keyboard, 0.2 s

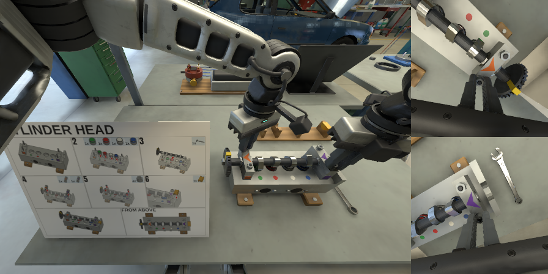R 322 292 183, 0 100 0, 97 0 -25, 12. L 111 293 240, 0 100 0, -88 0 -47, 12. Base. Head 0 47. Camera 438, 0 73 68, 100 0 0

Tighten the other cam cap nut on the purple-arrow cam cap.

R> e25 x12 L> e25 x12
